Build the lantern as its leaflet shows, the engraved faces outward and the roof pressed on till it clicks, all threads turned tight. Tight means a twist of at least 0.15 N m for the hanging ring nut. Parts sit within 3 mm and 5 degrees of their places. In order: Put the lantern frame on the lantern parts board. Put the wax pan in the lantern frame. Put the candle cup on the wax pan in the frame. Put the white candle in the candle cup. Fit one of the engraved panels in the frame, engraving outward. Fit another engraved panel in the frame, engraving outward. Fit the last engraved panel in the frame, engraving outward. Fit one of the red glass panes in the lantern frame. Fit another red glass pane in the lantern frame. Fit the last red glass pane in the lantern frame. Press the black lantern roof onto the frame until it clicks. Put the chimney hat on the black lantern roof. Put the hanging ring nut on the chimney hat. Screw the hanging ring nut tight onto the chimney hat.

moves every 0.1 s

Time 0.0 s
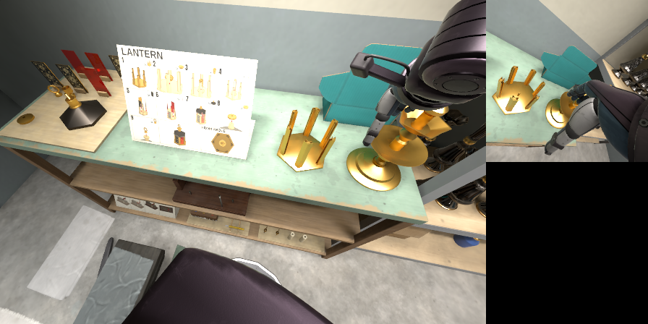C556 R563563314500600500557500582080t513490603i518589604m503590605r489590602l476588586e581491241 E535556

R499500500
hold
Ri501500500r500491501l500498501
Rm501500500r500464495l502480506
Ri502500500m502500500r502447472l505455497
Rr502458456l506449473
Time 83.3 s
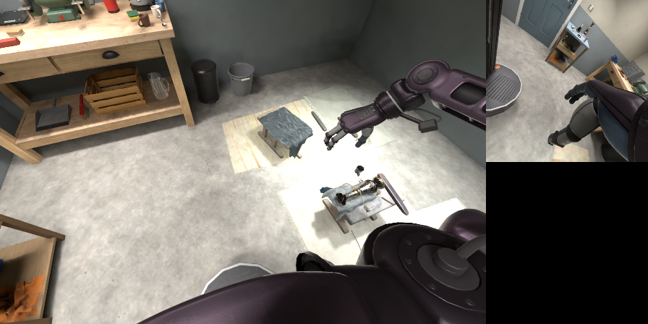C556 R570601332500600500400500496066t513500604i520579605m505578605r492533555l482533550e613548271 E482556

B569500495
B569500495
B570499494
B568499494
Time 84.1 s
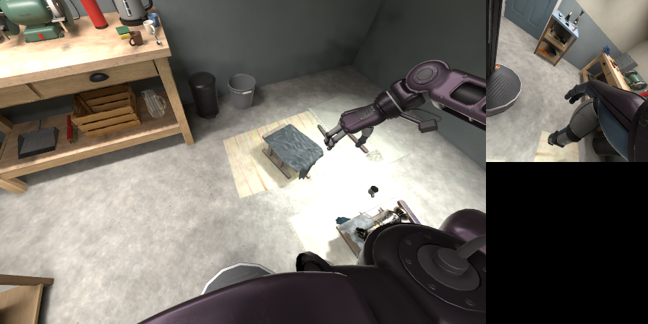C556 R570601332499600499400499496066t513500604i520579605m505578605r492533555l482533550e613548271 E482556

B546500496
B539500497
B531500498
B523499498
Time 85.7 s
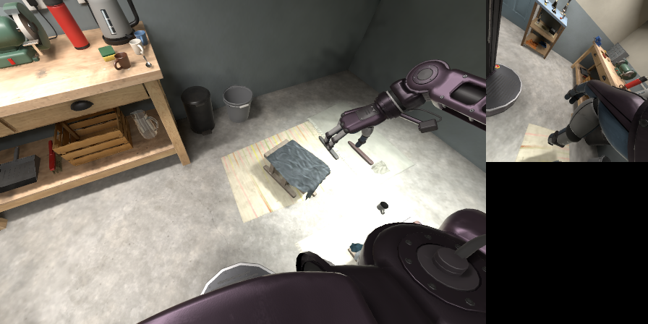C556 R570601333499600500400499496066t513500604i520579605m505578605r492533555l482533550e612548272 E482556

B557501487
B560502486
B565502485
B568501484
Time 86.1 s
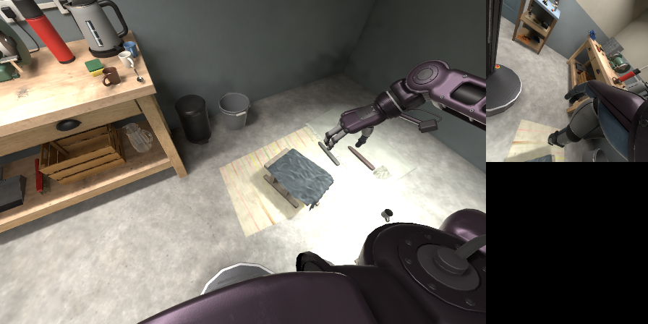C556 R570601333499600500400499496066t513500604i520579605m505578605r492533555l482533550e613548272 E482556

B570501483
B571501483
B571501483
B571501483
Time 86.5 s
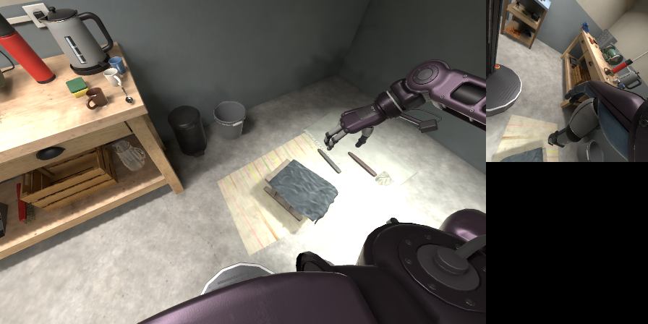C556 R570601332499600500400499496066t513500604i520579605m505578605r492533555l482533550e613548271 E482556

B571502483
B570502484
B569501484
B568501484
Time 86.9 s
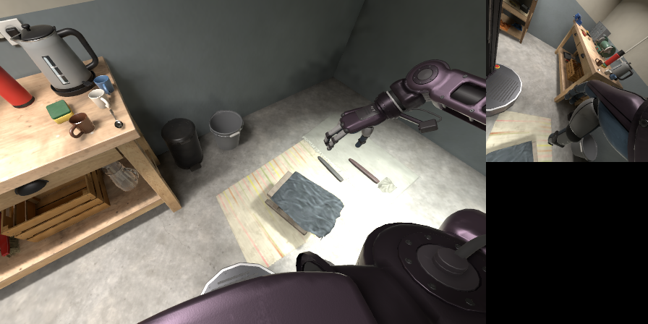C556 R570601332500600500400500496066t513500604i520579605m505578605r492533555l482533550e613548271 E482556

B565501484
B562502485
B557502487
B553501488
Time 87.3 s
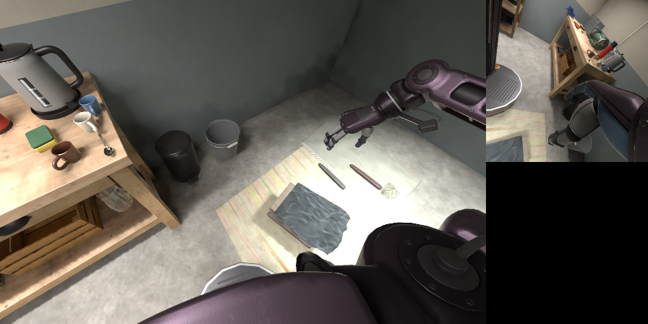C556 R570601332500600500400500496066t513500604i520579605m505578605r492533555l482533550e613548271 E482556

B549501488
B544501489
B539501491
B533501492
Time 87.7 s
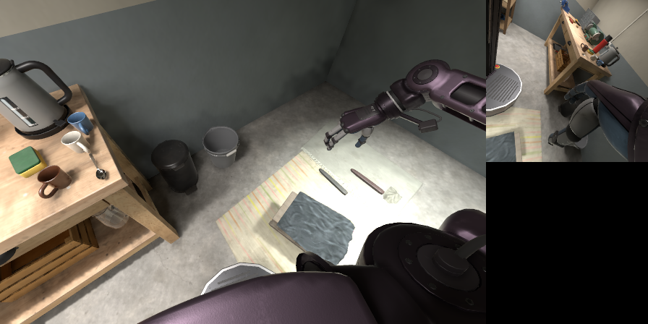C556 R570601332500600499400500496066t513500604i520579605m505578605r492533555l482533550e612548272 E482556

B528501493
B521500495
B515500497
B509500498
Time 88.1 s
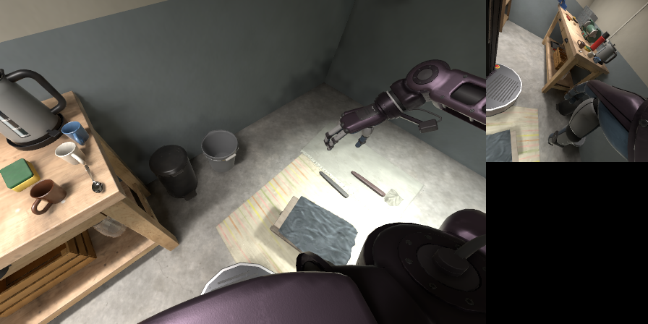C556 R570601332499600500400499496066t513500604i520579605m505578605r492533555l482533550e612548273 E482556

hold
hold
B500500500
B505501498
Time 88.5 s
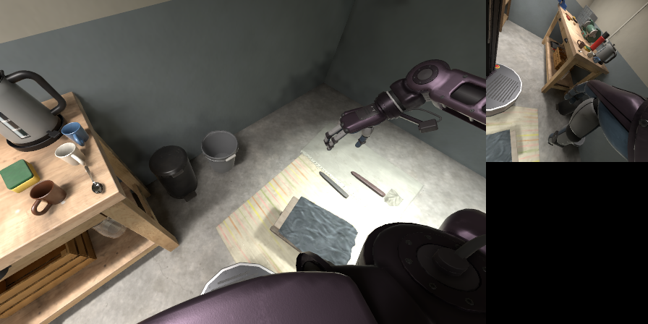C556 R570601333499600500400499496066t513500604i520579605m505578605r492533555l482533550e612548275 E482556

B514503495
B525505490
B535506486
B545508482
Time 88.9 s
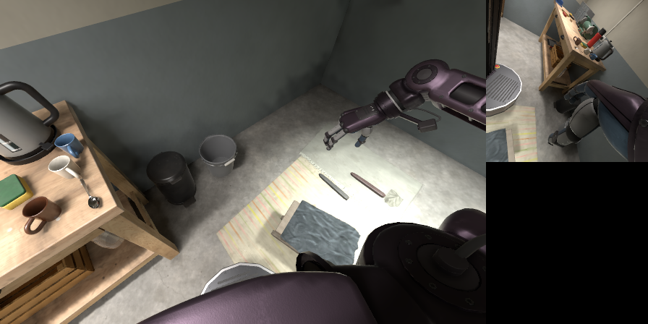C556 R569601333499600500400499496066t513500604i520579605m505578605r492533555l482533550e612548274 E482556

B553510479
B559511477
B562511476
B564511475
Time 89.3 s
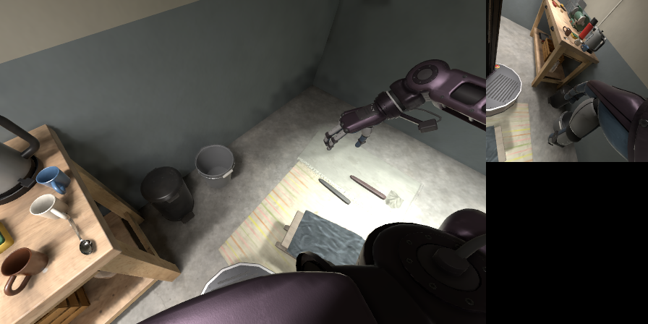C556 R570601332500600500400500496066t513500604i520579605m505578605r492533555l482533550e613548272 E482556

B562511475
B560510476
B555509478
B550509480
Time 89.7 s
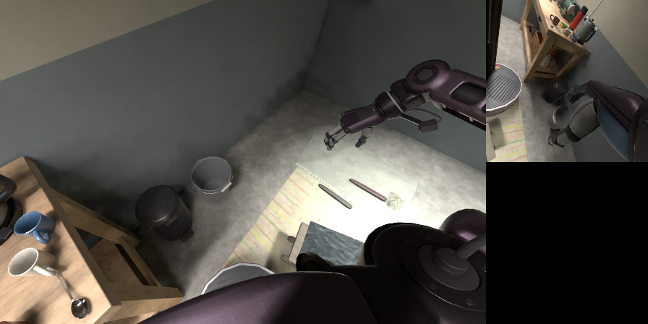C556 R570601332500600500400500496066t513500604i520579605m505578605r492533555l482533550e613548272 E482556

B540508484
B531506488
B521504492
B510502496
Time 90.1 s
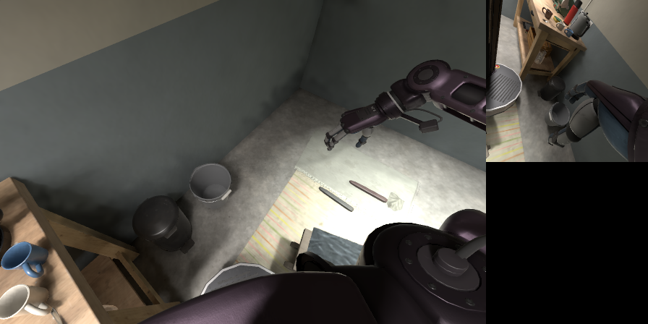C556 R570601332500600499400500496066t513500604i520579605m505578605r492533555l482533550e612548273 E482556

B506501493
B513502483
B525503468
B537504455
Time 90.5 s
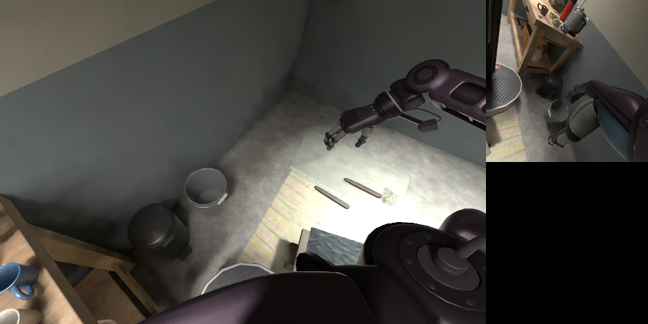C556 R569601333499600500400499496066t513500604i520579605m505578605r492533555l482533550e611548276 E482556

B547505443
B552505436
B556505431
B557505429
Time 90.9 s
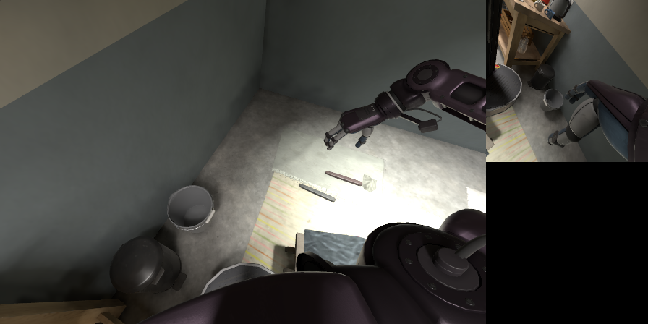C556 R570601332500600500400500496066t513500604i520579605m505578605r492533555l482533550e612548274 E482556

B557505429
B554505433
B548505441
B539504451
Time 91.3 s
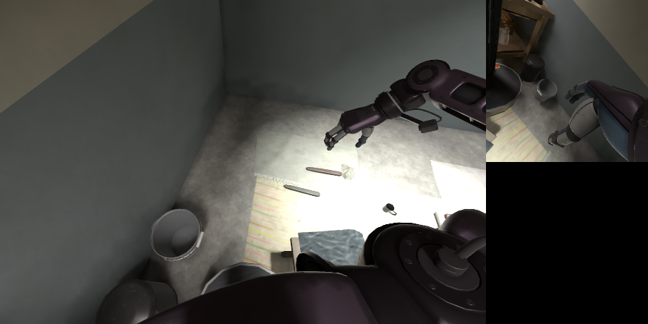C556 R570601332500600499400500496066t513500604i520579605m505578605r492533555l482533550e612548273 E482556

B529503463
B517502478
hold
hold
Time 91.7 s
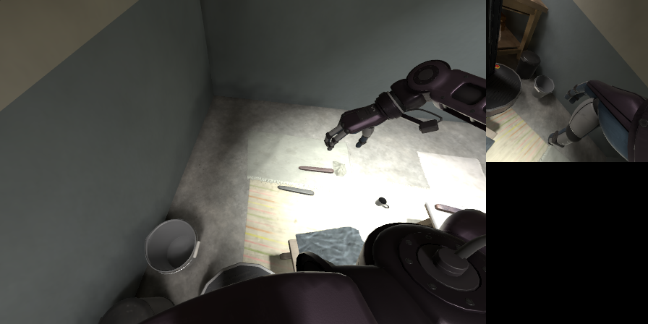C556 R570601332499600500400499496066t513500604i520579605m505578605r492533555l482533550e612548273 E482556

hold
hold
hold
B501500499
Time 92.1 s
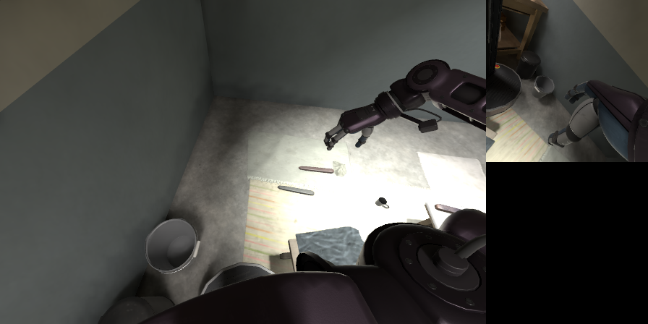C556 R570601332499600500400499496066t513500604i520579605m505578605r492533555l482533550e612548274 E482556

B509500491
B523500478
B538499465
B549499455
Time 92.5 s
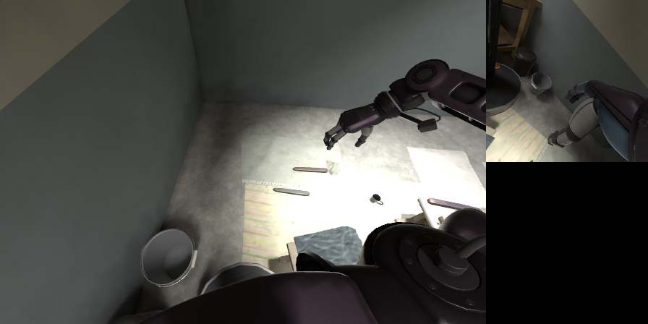C556 R569601333499600500400499496066t513500604i520579605m505578605r492533555l482533550e611548275 E482556

B555498448
B557498446
B553498450
B546499456
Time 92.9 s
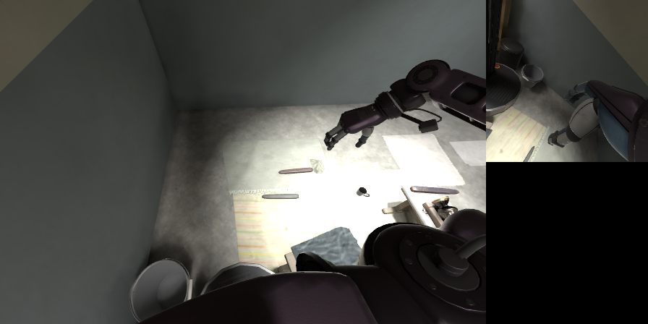C556 R570601332500600500400500496066t513500604i520579605m505578605r492533555l482533550e612548273 E482556

B535499467
B521500480
B509500493
B511500498
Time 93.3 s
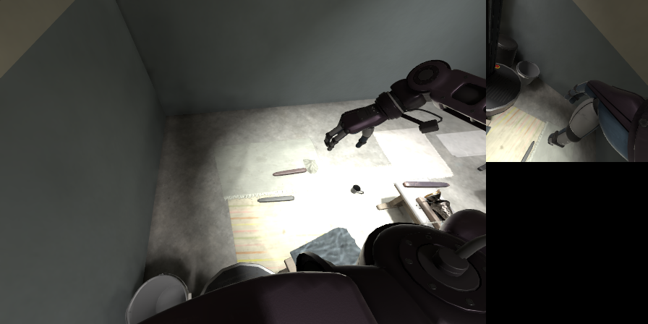C556 R570601332499600500400499496066t513500604i520579605m505578605r492533555l482533550e612548273 E482556

B525499497
B539499494
B550498492
B555498491
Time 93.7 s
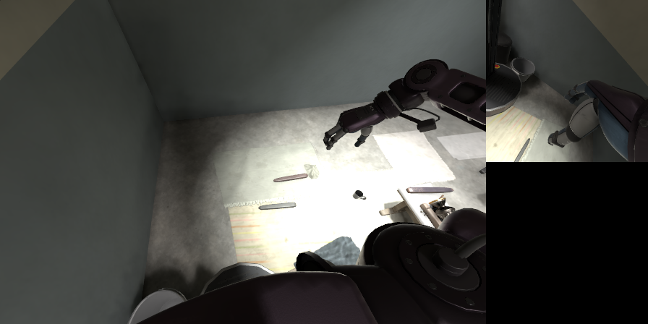C556 R569601333500600500400500496066t513500604i520579605m505578605r492533555l482533550e612548272 E482556

B556498490
B552499491
B544499492
B531499495
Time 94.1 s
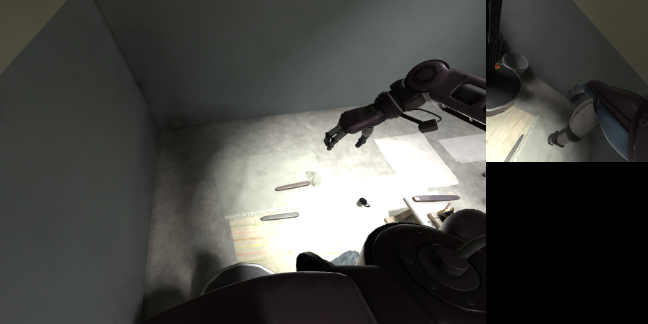C556 R570601332500600499400500496066t513500604i520579605m505578605r492533555l482533550e613548271 E482556

B518499497
B507500500
B508500503
B518500507
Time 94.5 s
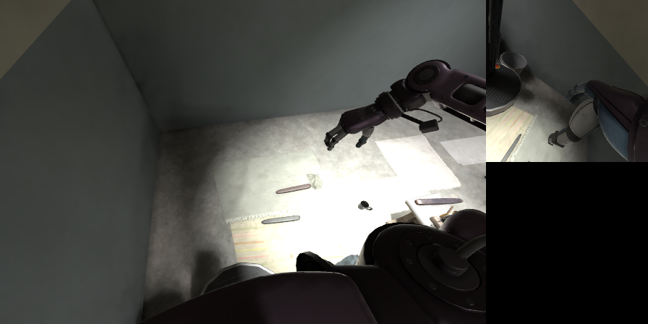C556 R570601333499600500400499496066t513500604i520579605m505578605r492533555l482533550e612548275 E482556

B529501510
B539501513
B548501515
B553502517
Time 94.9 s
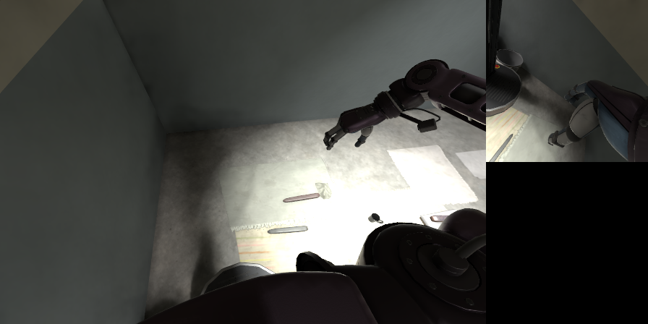C556 R569601333499600500400499496066t513500604i520579605m505578605r492533555l482533550e613548271 E482556

B559502520
B562502521
B567502522
B567502523
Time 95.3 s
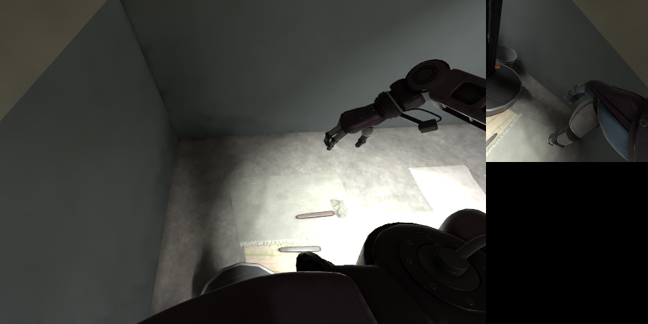C556 R570601332499600500400499496066t513500604i520579605m505578605r492533555l482533550e613548270 E482556

B566502523
B564502522
B561502520
B556502518
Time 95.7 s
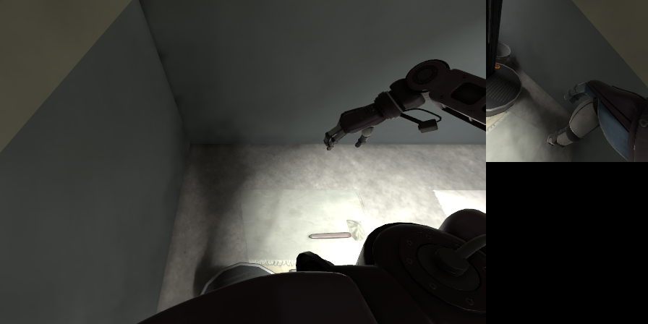C556 R570601332500600499400500496066t513500604i520579605m505578605r492533555l482533550e613548270 E482556

B549502517
B542501514
B532501511
B523501508
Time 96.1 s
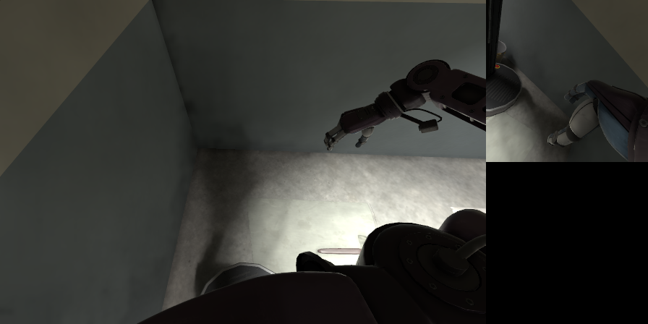C556 R570601332500600499400500496066t513500604i520579605m505578605r492533555l482533550e613548271 E482556

B513500504
B506500500
B508500494
B517499486
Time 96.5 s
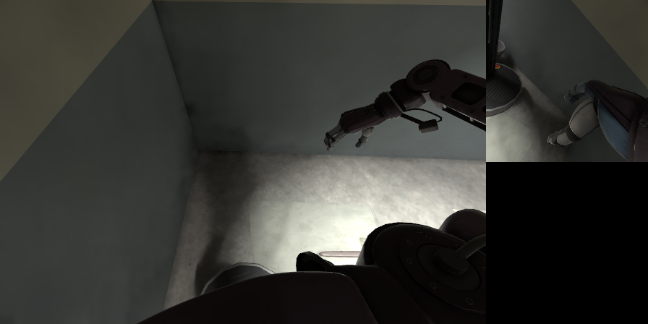C556 R570601333499600500400499496066t513500604i520579605m505578605r492533555l482533550e611548275 E482556

B528499477
B537499469
B546498462
B553498457
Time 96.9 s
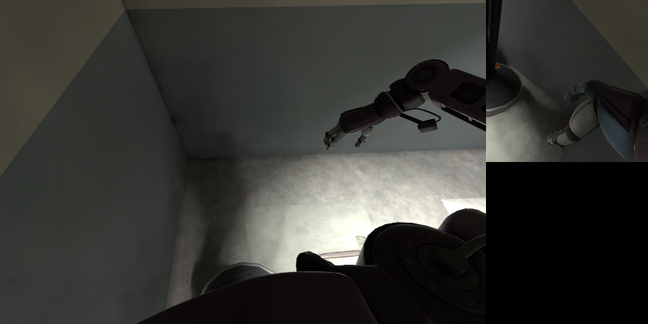C556 R570601333500600500400500496066t513500604i520579605m505578605r492533555l482533550e612548274 E482556

B558498452
B563497448
B566496445
B566496445
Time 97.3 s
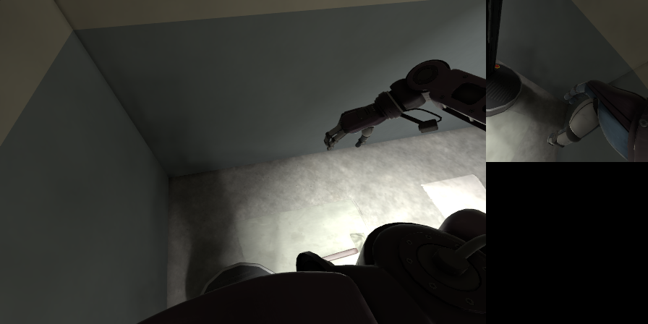C556 R570601332500600500400500496066t513500604i520579605m505578605r492533555l482533550e612548273 E482556

B566496445
B565497447
B561497450
B555497454
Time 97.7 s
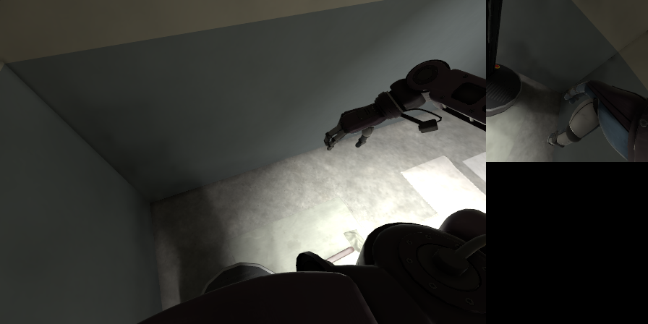C556 R570601332500600499400500496066t513500604i520579605m505578605r492533555l482533550e612548272 E482556

B548498460
B542499466
B533499473
B523499481
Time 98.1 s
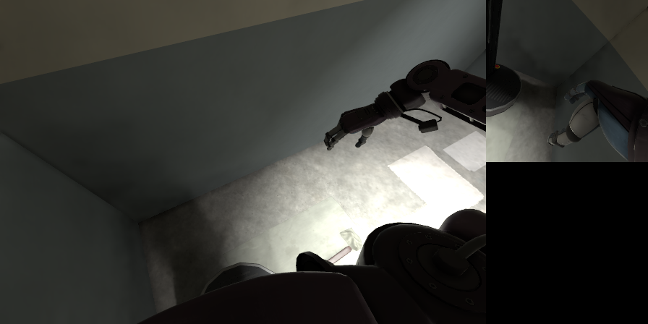C556 R570601332500600499400500496066t513500604i520579605m505578605r492533555l482533550e612548273 E482556

B512500490
B505500495
B506500493
B513500485
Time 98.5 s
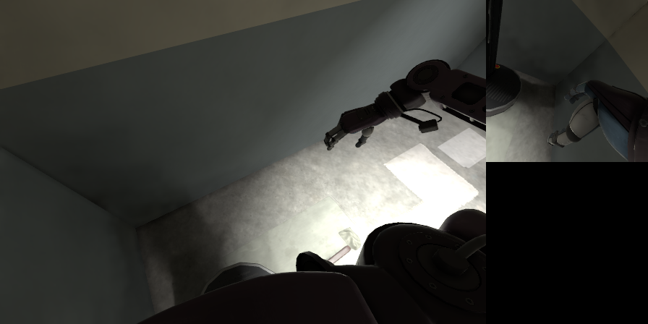C556 R570601333499600500400499496066t513500604i520579605m505578605r492533555l482533550e611548275 E482556

B521499476
B529499467
B536499459
B543498452
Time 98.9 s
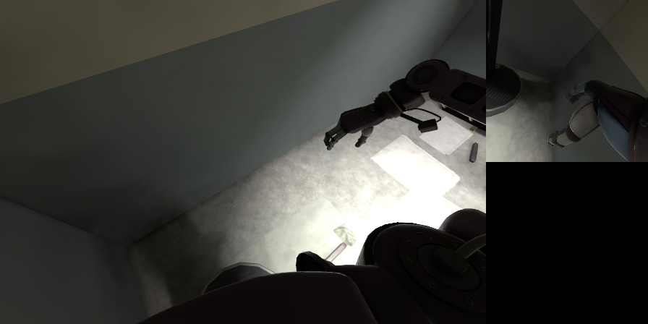C556 R570601333499600500400499496066t513500604i520579605m505578605r492533555l482533550e611548274 E482556

B548497446
B554497439
B558497434
B562496430
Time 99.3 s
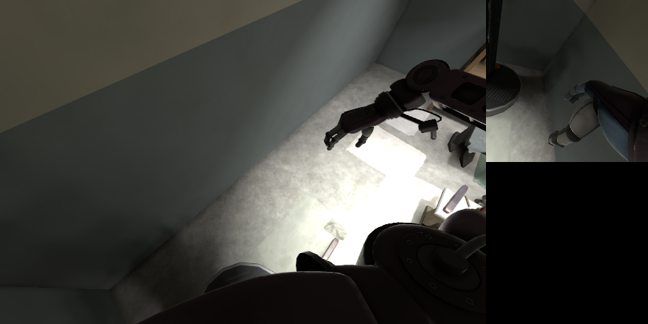C556 R570601333499600500400499496066t513500604i520579605m505578605r492533555l482533550e612548274 E482556

B564495427
B567495423
B570495420
B570495420
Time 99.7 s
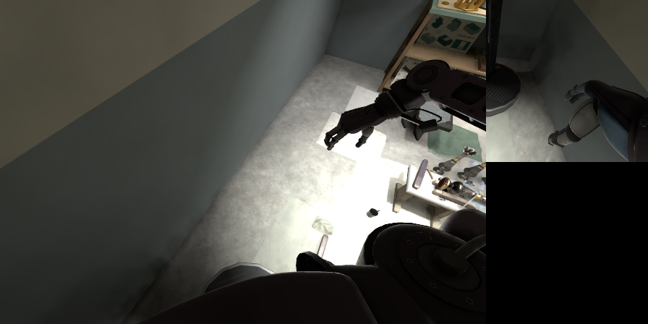C556 R570601332499600500400499496066t513500604i520579605m505578605r492533555l482533550e612548274 E482556

B570494420
B569494421
B567495424
B564496427
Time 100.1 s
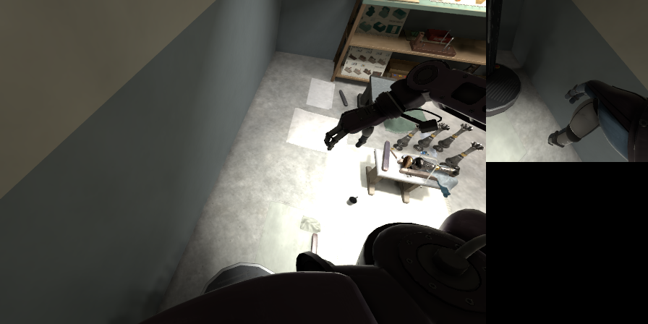C556 R570601332499600500400499496066t513500604i520579605m505578605r492533555l482533550e611548274 E482556

B561496430
B557496435
B552497441
B547498447
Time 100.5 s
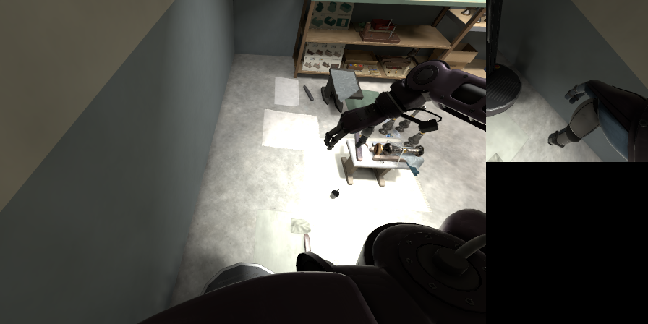C556 R570601332499600500400499496066t513500604i520579605m505578605r492533555l482533550e612548273 E482556

B539498455
B533498462
B526499470
B519500479
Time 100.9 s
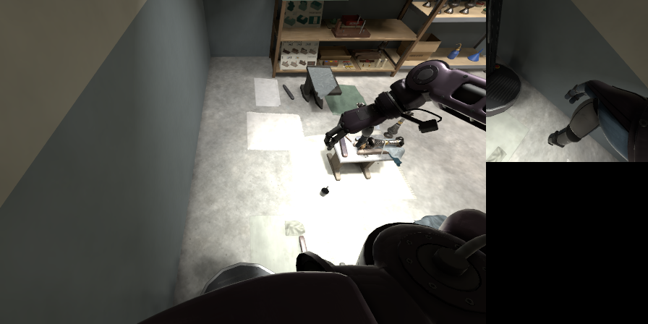C556 R570601332499600500400499496066t513500604i520579605m505578605r492533555l482533550e612548273 E482556

B512500487
hold
B504500498
B509500498
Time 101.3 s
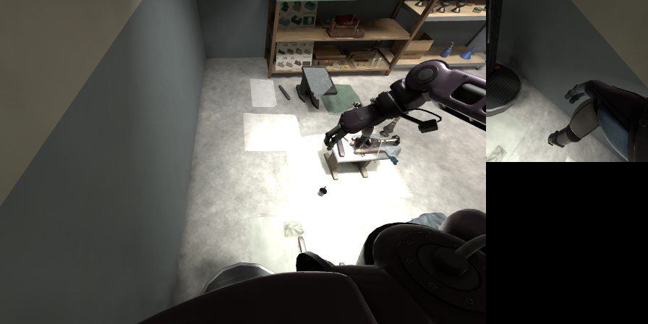C556 R570601333499600500400499496066t513500604i520579605m505578605r492533555l482533550e612548275 E482556

B516499496
B523499494
B530499492
B535498490
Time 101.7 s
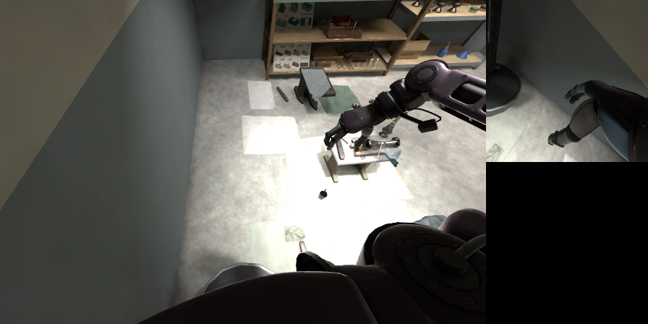C556 R570601333499600500400499496066t513500604i520579605m505578605r492533555l482533550e612548273 E482556

B540498488
B546498487
B551497486
B555497485
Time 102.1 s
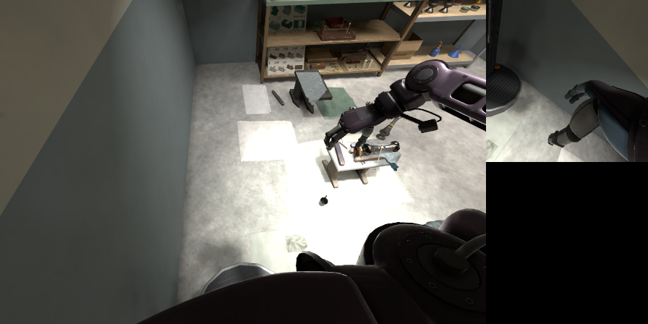C556 R570601333499600500400499496066t513500604i520579605m505578605r492533555l482533550e612548272 E482556

B558497484
B562497482
B565496481
B568496481
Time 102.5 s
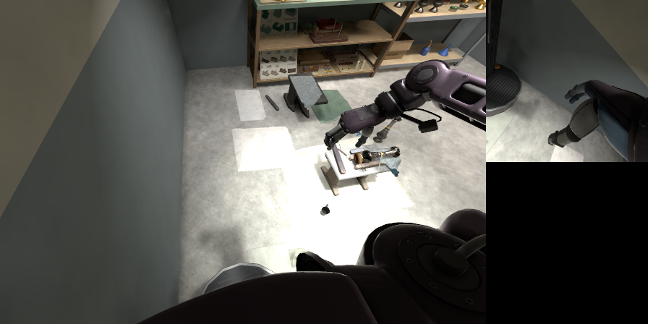C556 R570601333499600500400499496066t513500604i520579605m505578605r492533555l482533550e612548272 E482556

B571496481
B572496480
B572496480
B572496479
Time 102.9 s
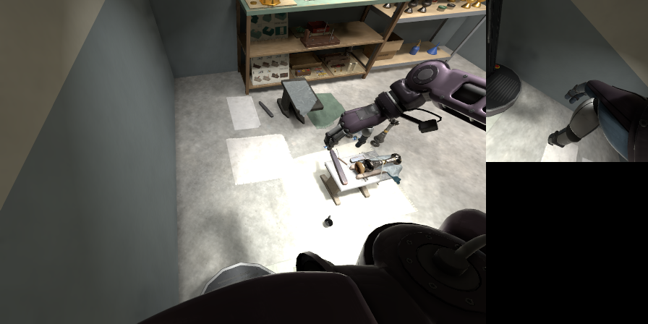C556 R570601332499600500400499496066t513500604i520579605m505578605r492533555l482533550e613548271 E482556

B571496480
B570496480
B568496481
B566496482
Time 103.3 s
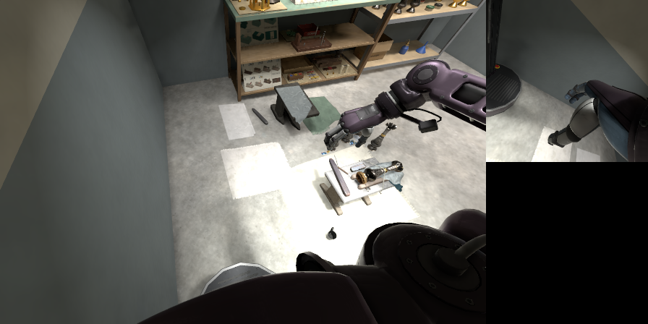C556 R570601332499600500400499496066t513500604i520579605m505578605r492533555l482533550e612548271 E482556

B563496482
B560497483
B556497484
B551497486
